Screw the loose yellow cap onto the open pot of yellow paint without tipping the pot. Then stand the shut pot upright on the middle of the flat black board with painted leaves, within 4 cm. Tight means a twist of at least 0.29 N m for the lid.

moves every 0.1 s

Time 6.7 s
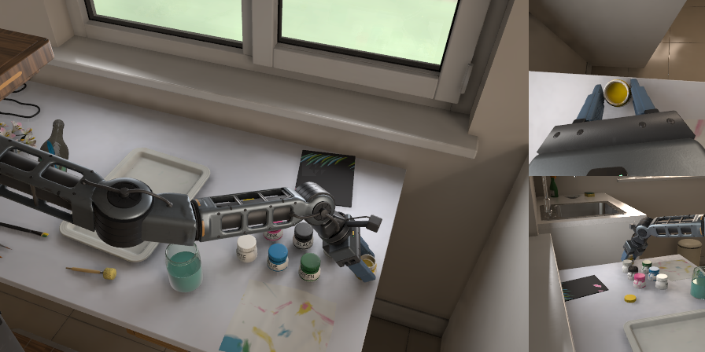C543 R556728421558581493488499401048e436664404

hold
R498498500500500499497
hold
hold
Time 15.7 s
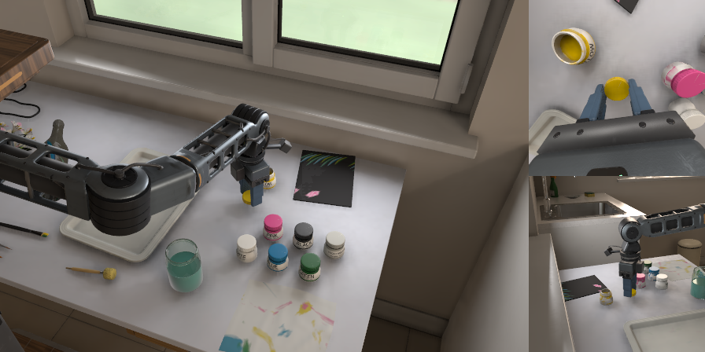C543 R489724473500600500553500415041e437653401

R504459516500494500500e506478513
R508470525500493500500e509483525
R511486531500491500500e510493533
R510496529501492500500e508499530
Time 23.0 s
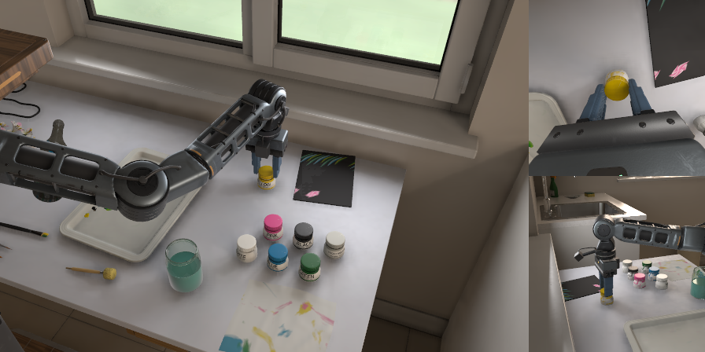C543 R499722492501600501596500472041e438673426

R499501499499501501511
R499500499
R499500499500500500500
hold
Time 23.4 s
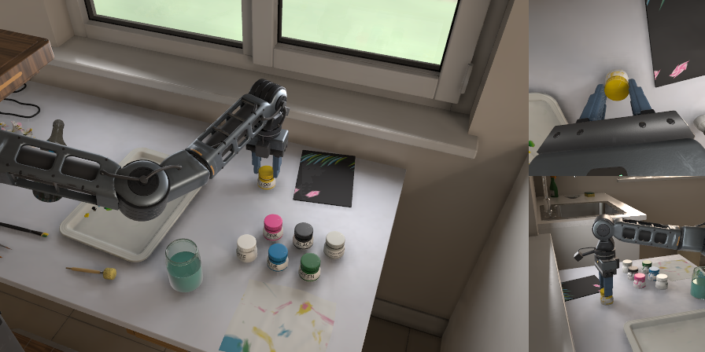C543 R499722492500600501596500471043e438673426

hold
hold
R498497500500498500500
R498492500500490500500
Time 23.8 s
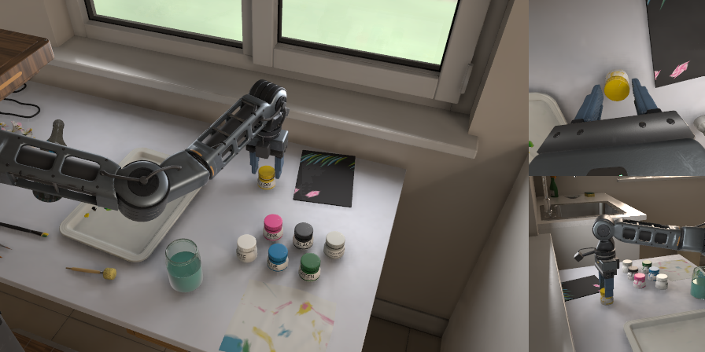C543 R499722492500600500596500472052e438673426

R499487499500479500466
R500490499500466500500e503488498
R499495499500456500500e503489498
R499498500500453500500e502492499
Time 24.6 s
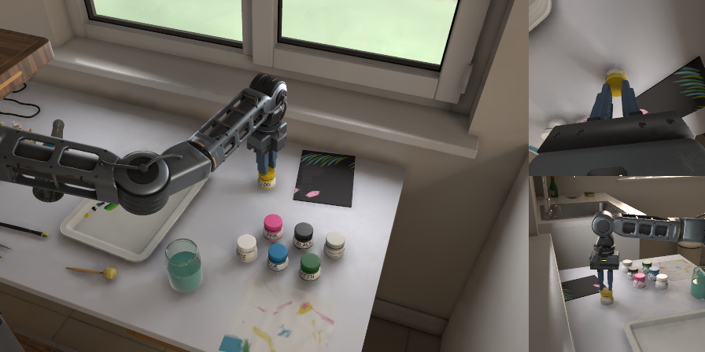C543 R499719492500600500558500581018e440666425

R499498499500452500500
R499498499500451499500
R499498500500451499500e502493500
R499498500500452500500
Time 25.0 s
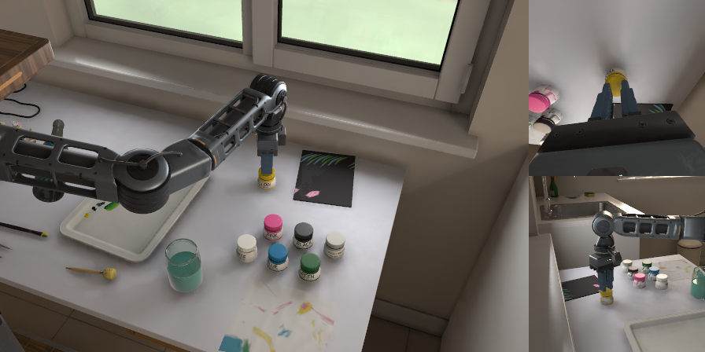C543 R499719492500600500488500599018e440663424

R499498499500453500500
R499500499500462500500e501496500
R499502500500473500500
R499504500500485500500
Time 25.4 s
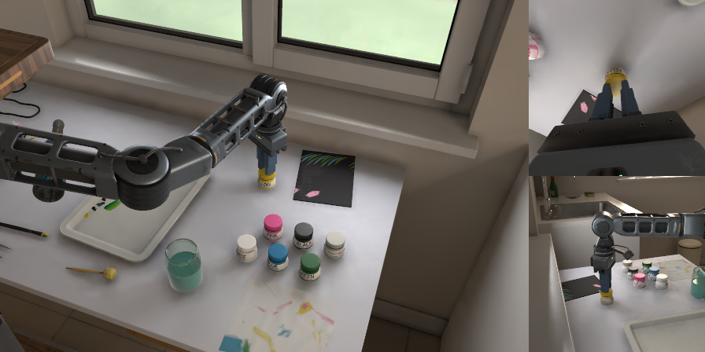C543 R499720492500600499435500576018e441662424

R499506499
R499505499
hold
hold
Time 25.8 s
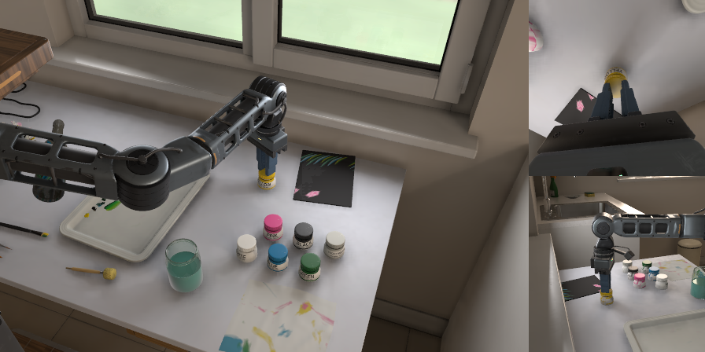C543 R499720492500600499432500573018e441662424

R499511499
R499517499500503500500
R499520499500515500500
R499522499500529500500e498512501
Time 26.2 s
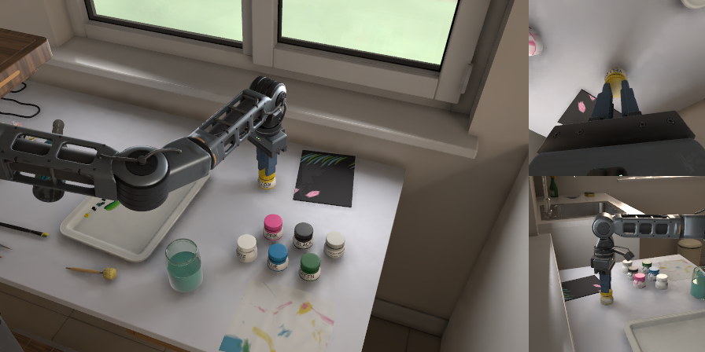C543 R499720492500600500439500579018e440663424

R499523499500541501500
R499524499500548501500
R498525499500552501500e496519502
R497526499500552501500e496519502
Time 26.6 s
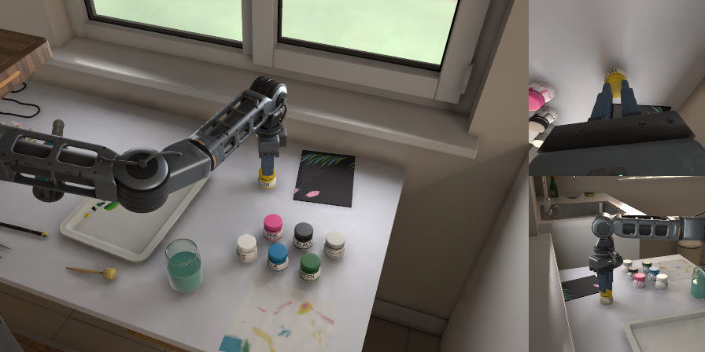C543 R500720492500600500501500600018e440665425

R497526498500546501500e496519502
R497526499500538501500e496518502
R496526499500523501500
R496526499
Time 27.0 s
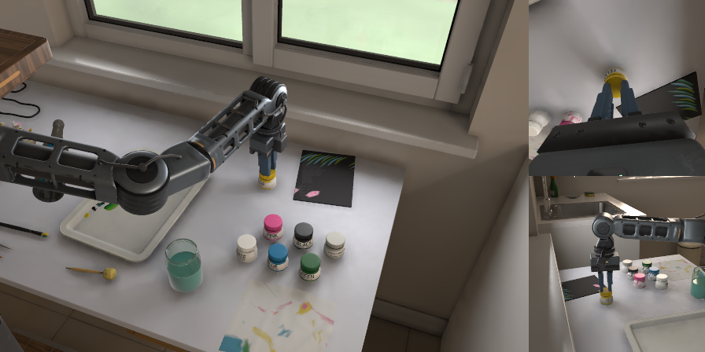C543 R500720492501600500549499587018e440667425

hold
hold
R497512499
R497500499500501501540
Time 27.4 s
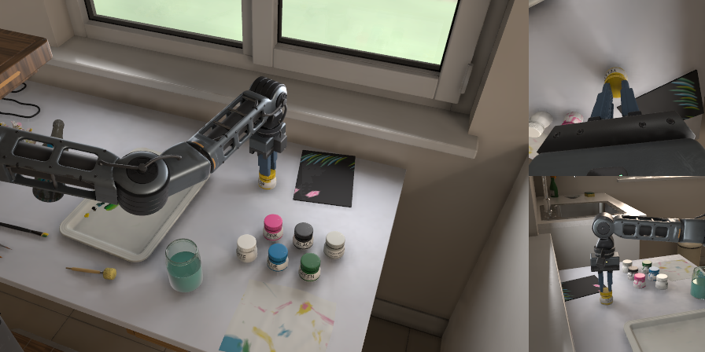C543 R500720492501600500552500586018e440667425

R498495499501494496540
R498492499503487490540
R497492498503480484540e493503468
R494494497503475480533e491505462
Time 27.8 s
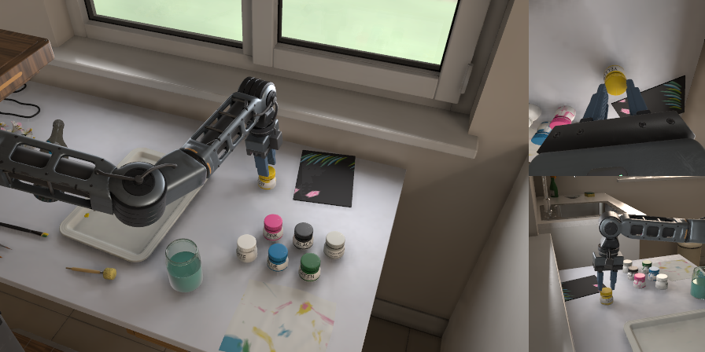C543 R499718492514599504534491594039e438668417

R493496497501474479500e489506463
R493497497499474478500
R494498498497474478500
R495498498495476478500
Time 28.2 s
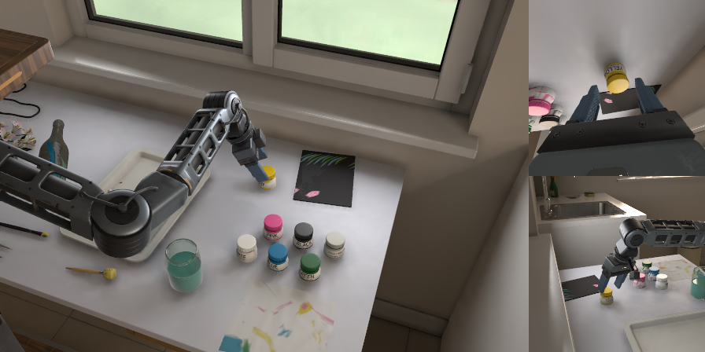C543 R496718491542590515490489599063e433671401

R495497498495481480500e491501479
R497499498496486484500e493499484
R505509501497492491500
R513519504
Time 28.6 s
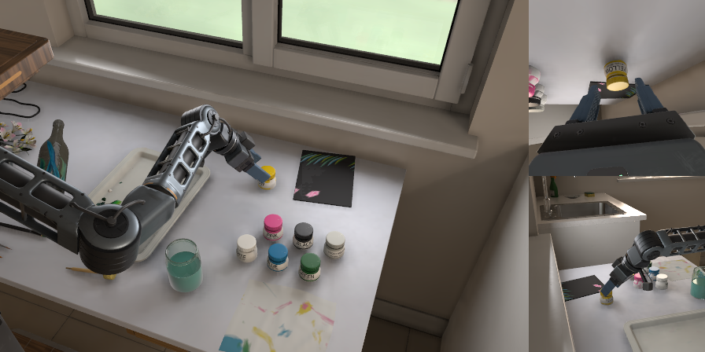C543 R496719491558579520466500594063e430672395

R515522505
R513517504500500500460
R507509503500500500460
R502502500500500500460
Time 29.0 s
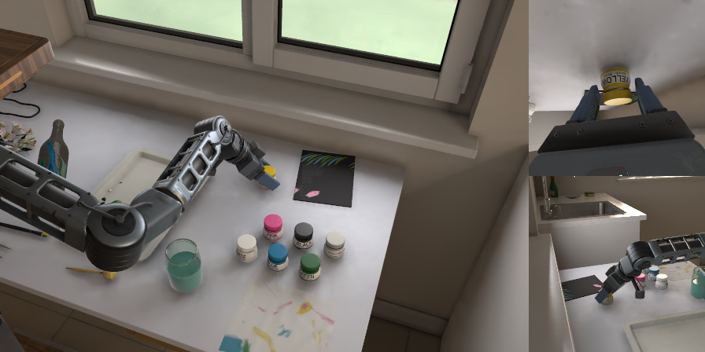C543 R502727493558579520466501594058e431676399

R499499499501500500460
R499498499501500500460
R499498500500500500490
R499498500500500500490
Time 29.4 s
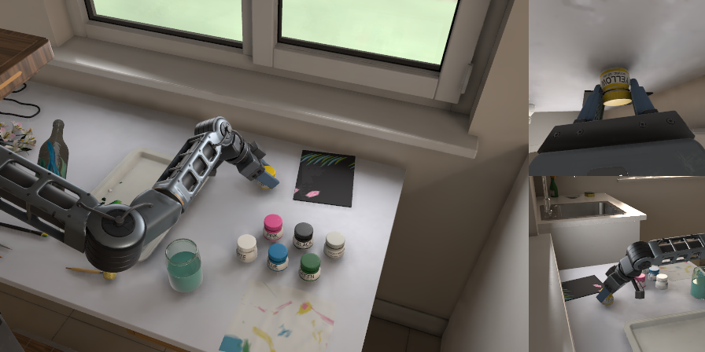C543 R502727493558579521466500594046e430676399

R499498499500500500490
hold
hold
hold
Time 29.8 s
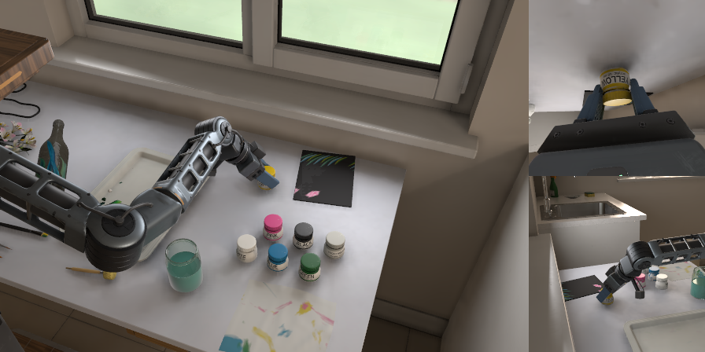C543 R502727493557579521466500594046e430676399

hold
R503488501
R508479502e507486504
R521480504e510483511
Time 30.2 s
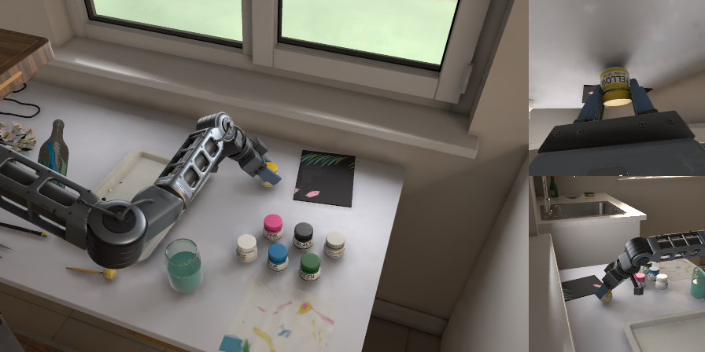C543 R503725493557579521466500594046e432673400

R534486506e512486520
R543491508500501500500e512490528
R546495509500502499500e512492533
R547499508500502499500e511493537
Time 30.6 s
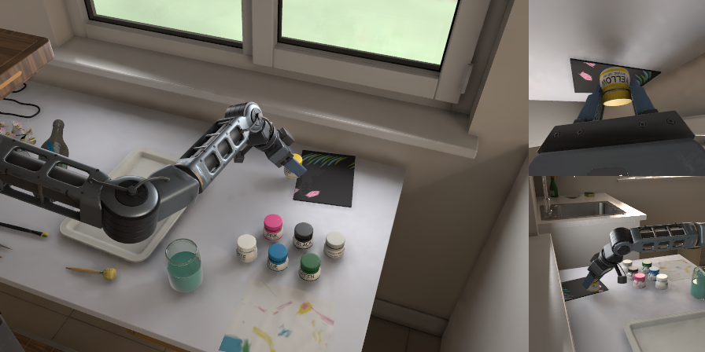C543 R522720497557579520467500595046e437668412

R545501508500502499500e509494539
R538506507
R528511505
R515513502
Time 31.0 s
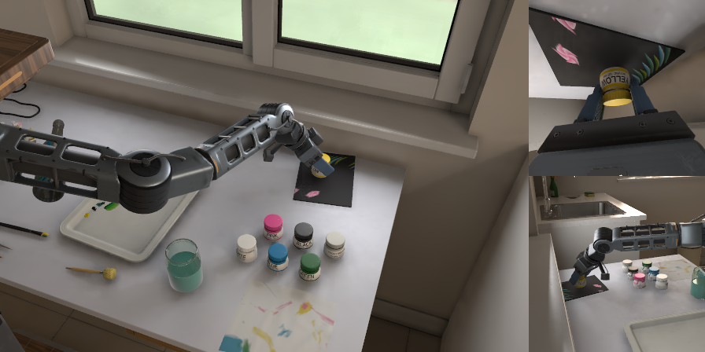C543 R538722500558579519469500595046e440667428

R505513500
R500508499
hold
hold
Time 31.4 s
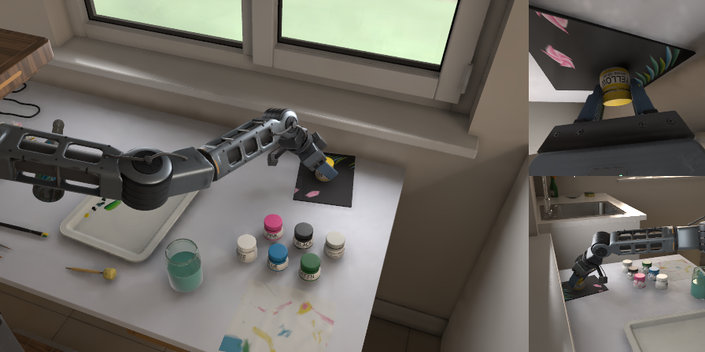C543 R541726501559579519469500595046e440668430

R498502499500500501524
hold
hold
hold
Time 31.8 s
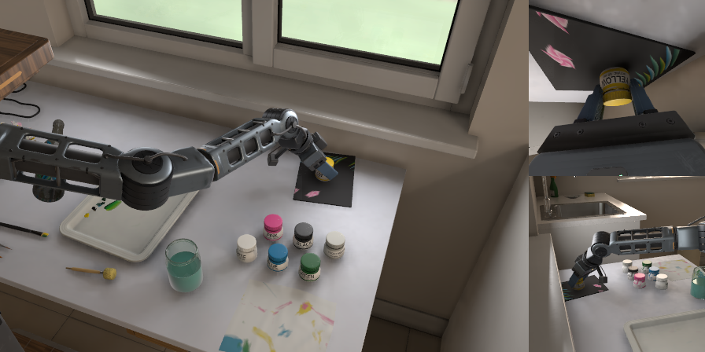C543 R541726501558579519469500595046e440668430

hold
hold
hold
hold
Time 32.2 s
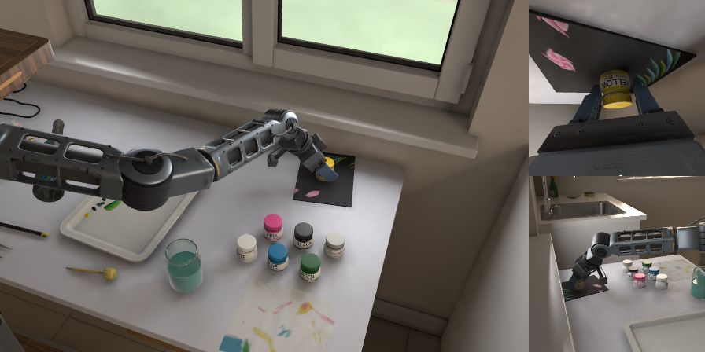C543 R541727501558579519469500595060e440669430

hold
hold
R495492498
R488482496
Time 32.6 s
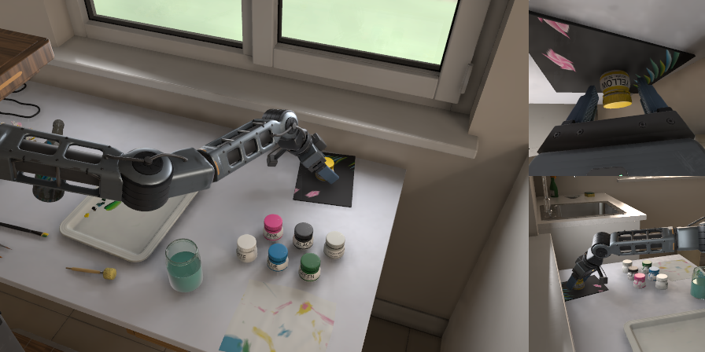C543 R540727500558579519469500595070e440668429

R483472494
R480465493e500485473
R479462493e500481474
R481461494e500483480
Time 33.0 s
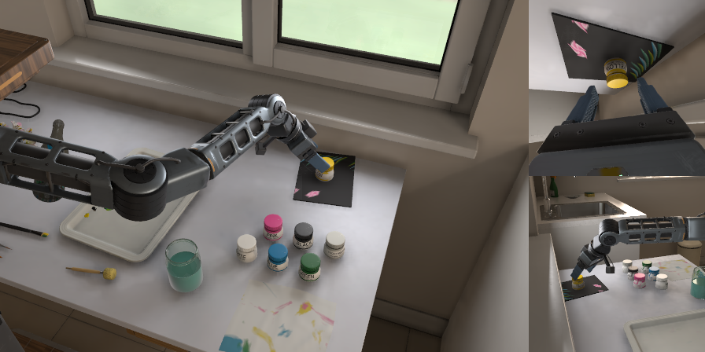C543 R532713497558579519469500595070e440663418

R483463495e499484483
R486469496e500485488
R491479497e500490493
R495489499
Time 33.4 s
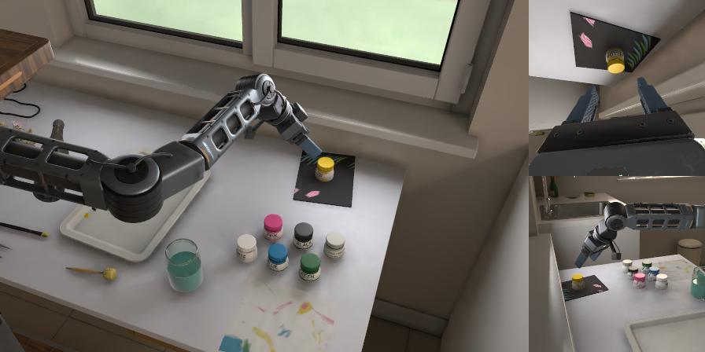C543 R526701496558579519469500595070e439657412

hold
hold
hold
hold
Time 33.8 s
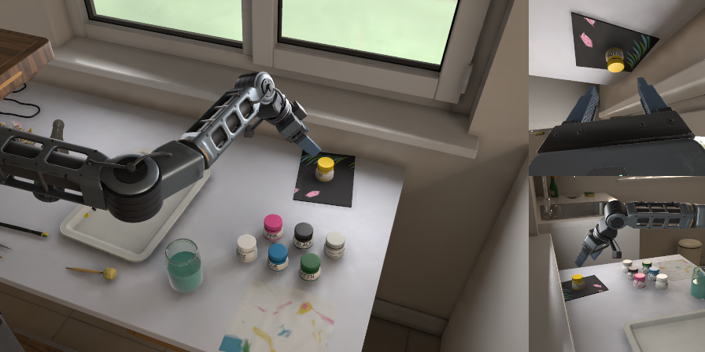C543 R526700496558579519469500595070e439656412

hold
hold
R499498499
hold
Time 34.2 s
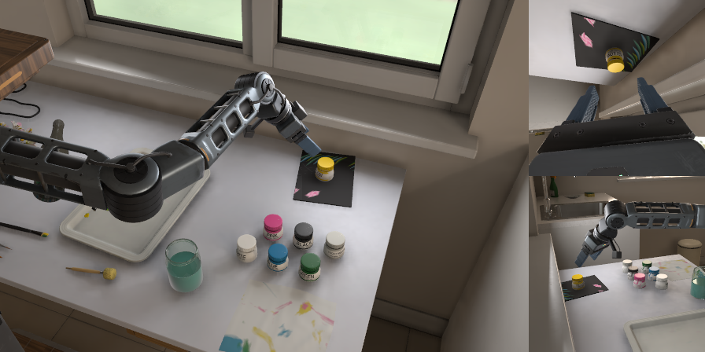C543 R526700496558579519469500595070e439656412

hold
hold
hold
hold
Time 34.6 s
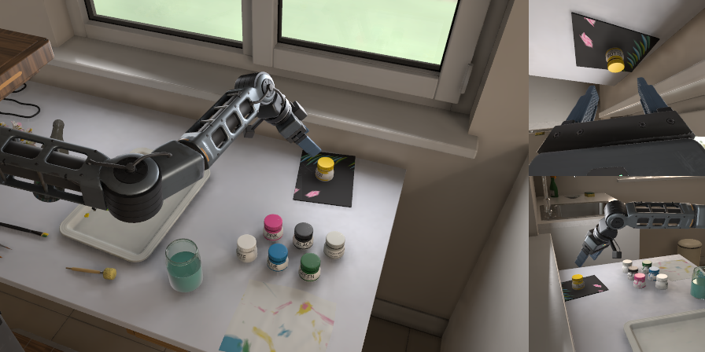C543 R526700496558579519469500595070e439656412

hold
hold
hold
hold
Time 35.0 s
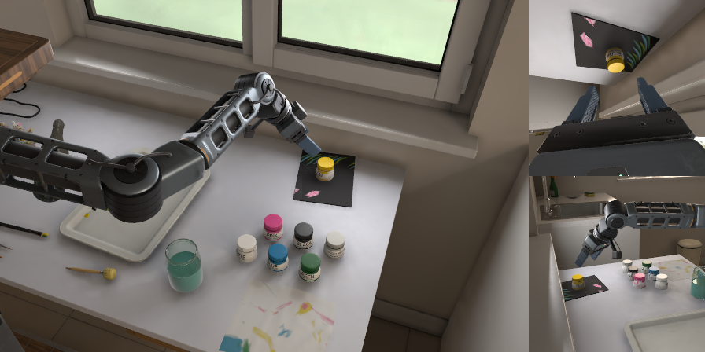C543 R526700496558579519469500595070e439656412

done
